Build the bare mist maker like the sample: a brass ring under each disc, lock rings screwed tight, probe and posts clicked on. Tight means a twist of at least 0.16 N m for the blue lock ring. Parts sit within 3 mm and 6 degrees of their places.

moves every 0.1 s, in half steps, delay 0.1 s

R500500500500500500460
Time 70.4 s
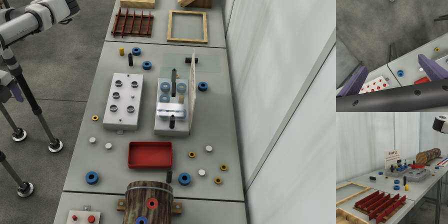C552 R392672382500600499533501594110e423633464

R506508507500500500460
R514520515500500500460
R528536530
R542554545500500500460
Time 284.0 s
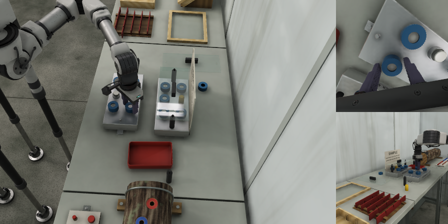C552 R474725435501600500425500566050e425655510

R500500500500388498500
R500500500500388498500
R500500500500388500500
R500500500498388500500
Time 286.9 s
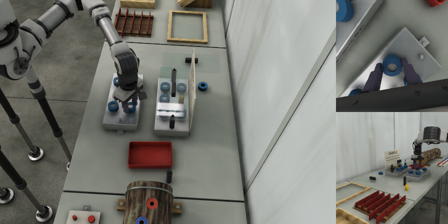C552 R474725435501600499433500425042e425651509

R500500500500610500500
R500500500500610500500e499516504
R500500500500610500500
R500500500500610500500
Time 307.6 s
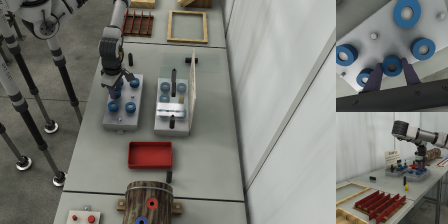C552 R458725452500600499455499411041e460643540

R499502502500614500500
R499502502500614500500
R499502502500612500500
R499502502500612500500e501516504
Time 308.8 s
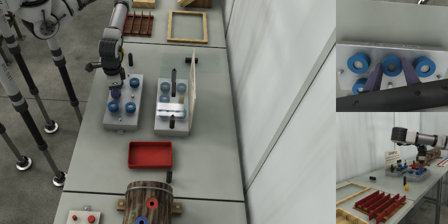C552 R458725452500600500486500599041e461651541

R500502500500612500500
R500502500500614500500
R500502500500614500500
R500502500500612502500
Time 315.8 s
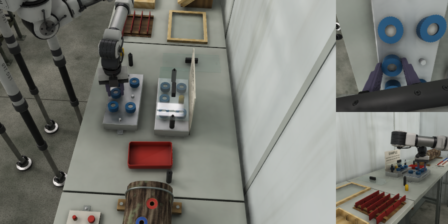C552 R458725453501600499599500515041e462655542

hold
hold
R502500500500494500500
R502500500500470500500
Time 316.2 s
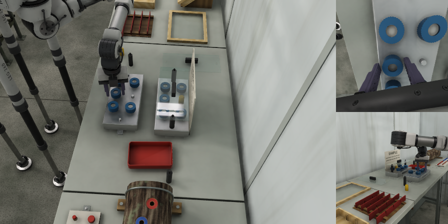C552 R457725453500600499599500516050e461655542

R500500500500438500500
R500500500500410500500
R500500500500392500500
R500500500500386500500
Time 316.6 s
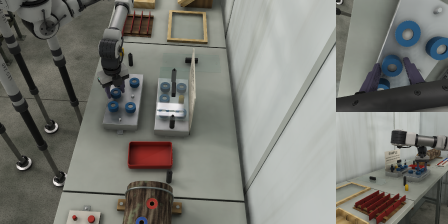C552 R458725453501600499578500563050e461654542

R500500500500384500500
R500500500500384500500
R500500500500384500500
R500500500500382500500e500496498
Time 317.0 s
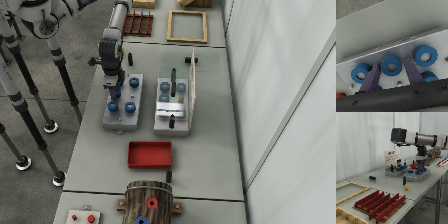C552 R458725453501600499503501600050e461652541

R500500500500382500500
R500500500500384500500
R500500500500384500500
R500500500500384500500
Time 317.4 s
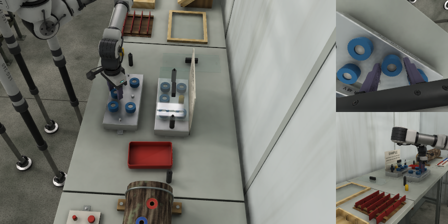C552 R458725453501600500425501566050e461650541

R500500500500384500500
R500500500500382500500e500494498
R500500500500382500500
R500500500500384500500
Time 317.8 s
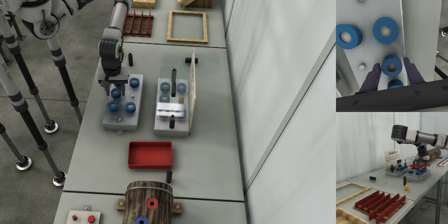C552 R458725453500600500401500485050e461648540

R500500500500384500500
R500500500500384500500
R500500500500388500500
R500500500502412500500
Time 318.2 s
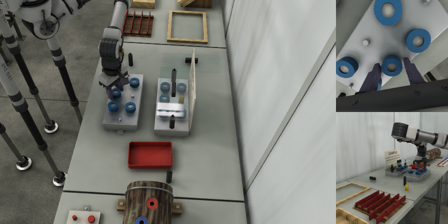C552 R458725453500600499447499415050e461645540

R500500500502442500485
R500500500500470498500
hold
hold
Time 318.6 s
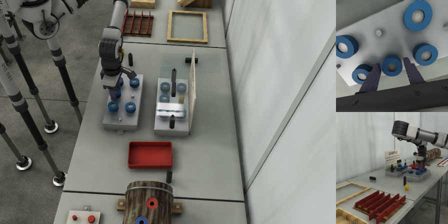C552 R458725453501600500483500402050e460643539

hold
hold
R500500500500506500500
R500500500500530502492e502512501
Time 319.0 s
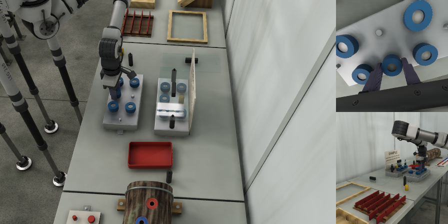C552 R458725452501600499482500402041e460643539

R500500500500560502500
R500500500500586500500
R500500500500602500500
R500500500500610500500
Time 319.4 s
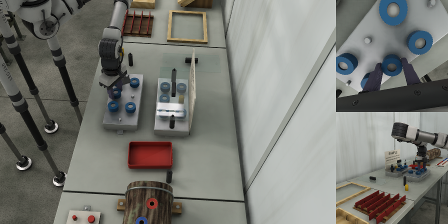C552 R458725453500600500437500422041e461645540

R500500500500610500500
R500500500500610500500
R500500500500610500500
R500500500500610502500
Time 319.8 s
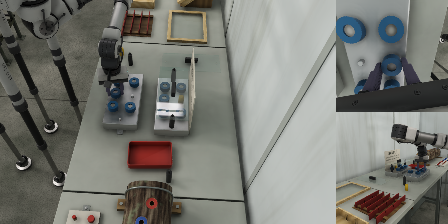C552 R458725453501600500400501493041e461647540

R500500500500610502500
R498500500500610500500
R498500500500610502500
R498500500500610502500
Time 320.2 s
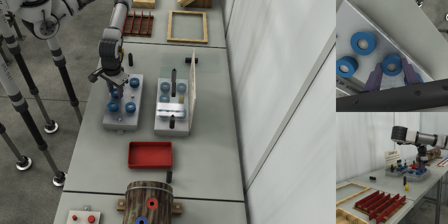C552 R458725453501600500427501568041e461649541

R498500500500610502500e502518501
R498500500500610502500
R498500500500610502500
R498500500500610502500
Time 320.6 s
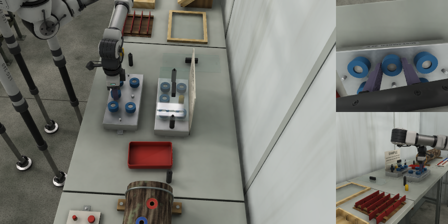C552 R458726452501600499500501600041e461652542

R498500500500610500500
R498500500500610500500
R498500500502610501500
R498500500502610500500
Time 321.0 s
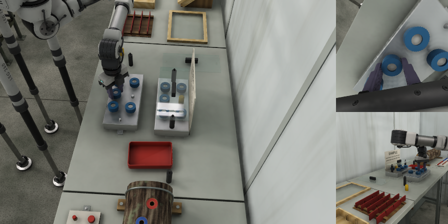C552 R458726452501600499573500568041e461654542

R499500502500602500500
R499500502500564500500
hold
hold
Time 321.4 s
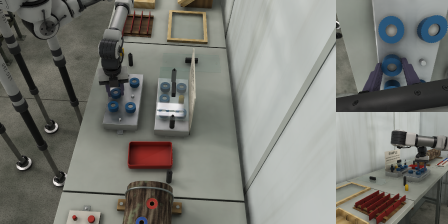C552 R458726452500600499599500516041e461655542

hold
R499500502500500500510
R499500502500500500509
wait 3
R500500500
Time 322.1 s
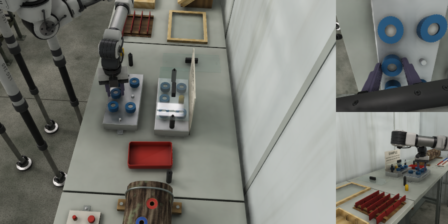C552 R458726453500600499599500515051e461655542

R500500500502482500500
R500500500502454500500
R500500500500424500500
R500500500500400500500
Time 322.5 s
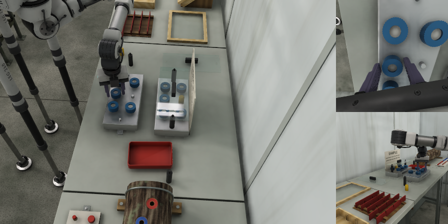C552 R458726453501600500595499530050e462654542

R500500500500388500500e500500500
R500500498500384500500
R500500500500382500500
R500500500500382500500
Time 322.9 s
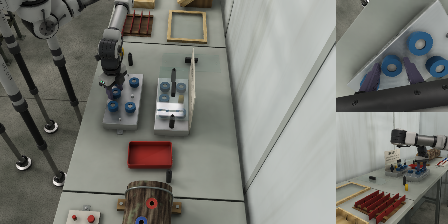C552 R458726453500600500545500589050e462654541

R500500500500384500500
R502500500500384500500
R502500500500384500500
R500500500500384500500e499496502
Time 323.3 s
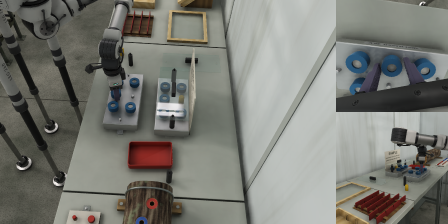C552 R458726453500600500460500592050e461651541

R498500500500382500500
R500500500502382500500
R500500500502384500500
R500500500500384498500
